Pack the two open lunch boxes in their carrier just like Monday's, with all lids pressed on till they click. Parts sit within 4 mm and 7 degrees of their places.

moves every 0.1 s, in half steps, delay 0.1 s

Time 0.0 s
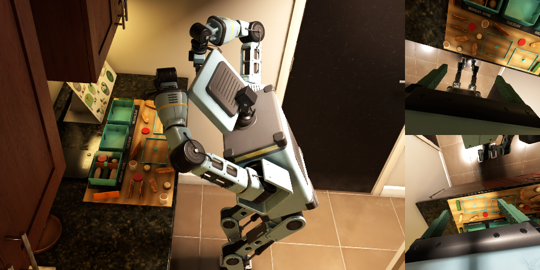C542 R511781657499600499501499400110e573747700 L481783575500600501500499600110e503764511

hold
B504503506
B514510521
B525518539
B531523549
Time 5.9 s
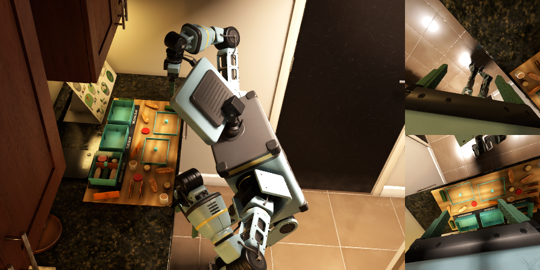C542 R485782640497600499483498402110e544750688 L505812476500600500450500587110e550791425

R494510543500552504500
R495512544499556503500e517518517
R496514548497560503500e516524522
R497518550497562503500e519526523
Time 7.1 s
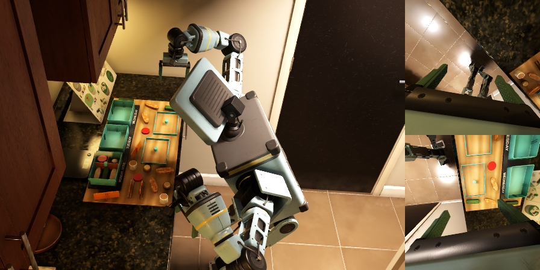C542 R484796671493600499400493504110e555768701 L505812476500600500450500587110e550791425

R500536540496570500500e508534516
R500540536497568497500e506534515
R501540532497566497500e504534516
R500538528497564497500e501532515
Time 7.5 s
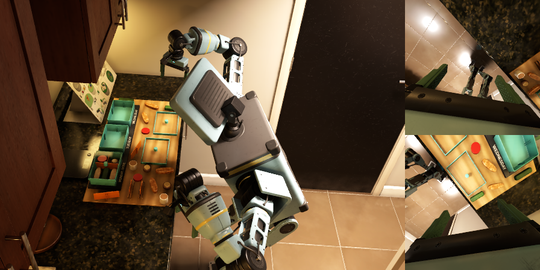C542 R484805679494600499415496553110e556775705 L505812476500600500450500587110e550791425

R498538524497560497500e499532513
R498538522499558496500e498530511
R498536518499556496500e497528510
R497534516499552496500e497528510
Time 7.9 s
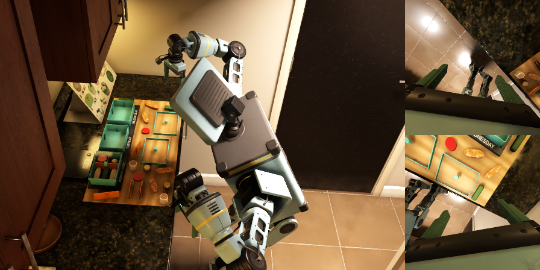C542 R483813684496600499447499585110e556782707 L505812476500600500450500587110e550792425

R497532514499546498500e495526508
R496530512501544497500e495524508
R496526508501540497500e492522507
R498524505499536498500e496520506
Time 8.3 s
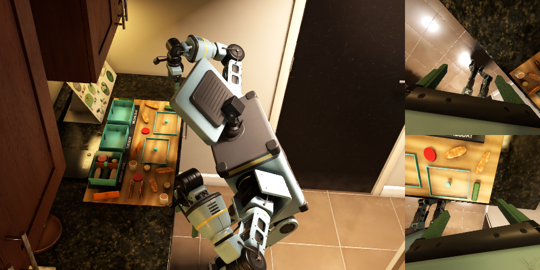C542 R483820687498600499479500598110e555787709 L505812476500600500450500587110e550791425

R498522505499530498500e498518505
R498518505501526497500e495514504
R497514503502522499500e497512503
R497512503502518499500e499508503
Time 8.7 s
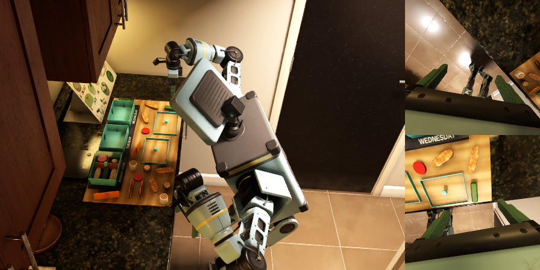C542 R482824688500600500501500600110e554790710 L505812476500600500450500587110e550792425

R498510501500512500500e501506502
R500506500500508500500e498504501
R500502500500504500500
hold
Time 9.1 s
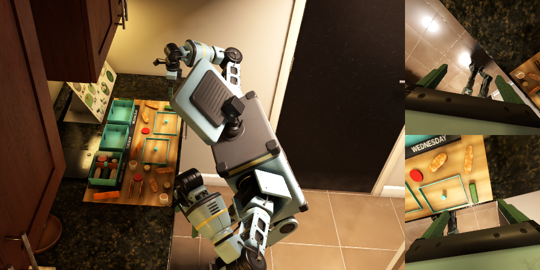C542 R482826689500600500509500600110e554791710 L505812476500600500450500587110e550791425

hold
R500508500500500500493
R500518500500500500473
R500532500
R500544500500500500470
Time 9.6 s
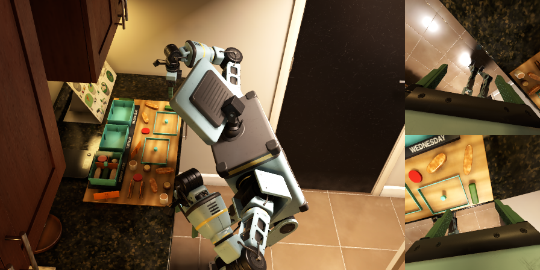C542 R482829689500600500510500600084e555791710 L505812476500600500450500587110e550791425

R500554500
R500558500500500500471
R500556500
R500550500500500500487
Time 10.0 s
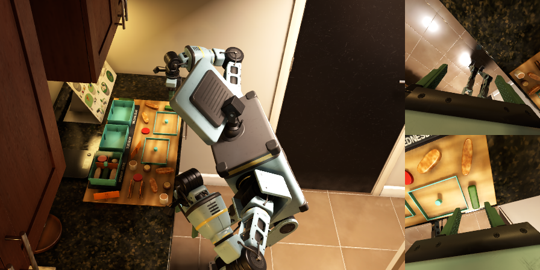C542 R482840689500600500510500600040e556790710 L505812476500600500450500587110e550791425

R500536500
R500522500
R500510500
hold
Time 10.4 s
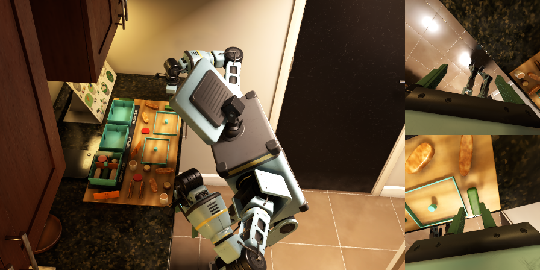C542 R482847689500600500510500600033e556790710 L505812476500600500450500587110e550791425

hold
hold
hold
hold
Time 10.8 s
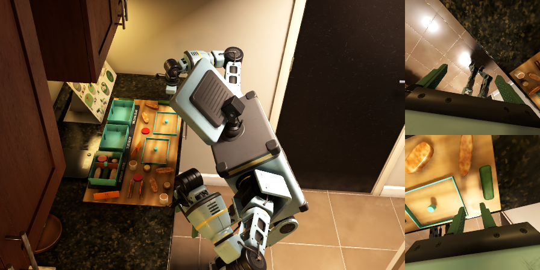C542 R482847689500600500510500600033e556790710 L505812476500600500450500587110e550791425

hold
R493500509
R482500520498500501503
R466500536e474518505
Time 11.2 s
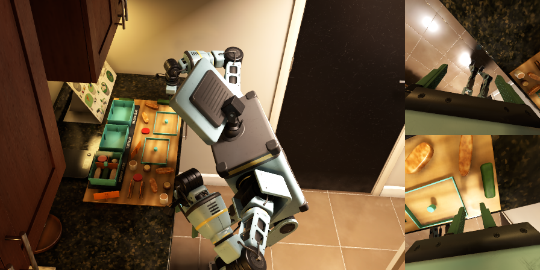C542 R481847690500600500510500600033e555790710 L505812476500600500450500587110e550791425

R457500546500502500500
R464500541
R476500528
R488498513
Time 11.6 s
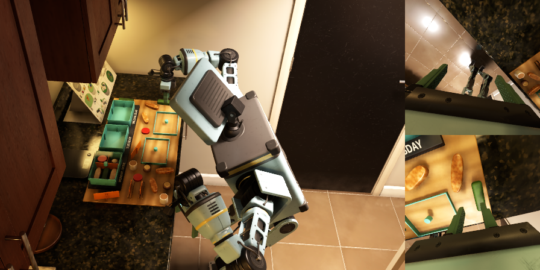C542 R473847698500600500511500599036e549794711 L505812476500600500450500587110e550791425

hold
hold
hold
R502516510
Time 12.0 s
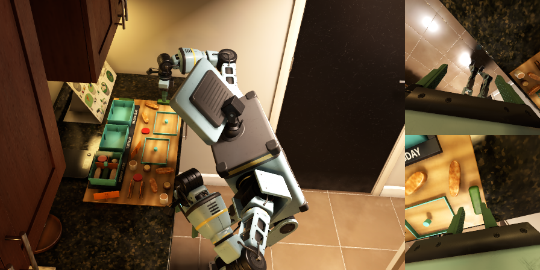C542 R473847699500600500511500599036e549794711 L505812476500600500450500587110e550791425

R501532519500498500500
R502542516
R500544506
R500534500
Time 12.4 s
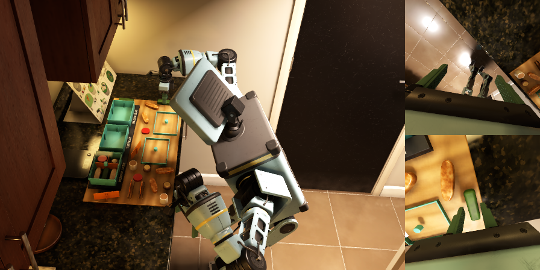C542 R473855702500600500510500600036e549794711 L505812476500600500450500587110e550791425

R499522498
R500510500
hold
hold
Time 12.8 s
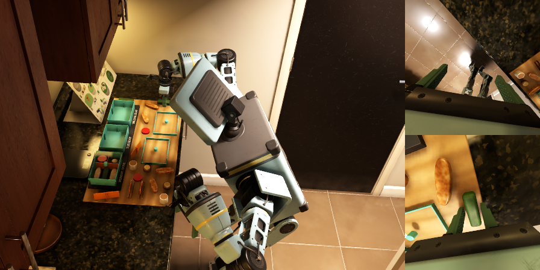C542 R473858702500600500510500600036e549794711 L505812476500600500450500587110e550791425

R500500500500500500486
hold
hold
hold
hold
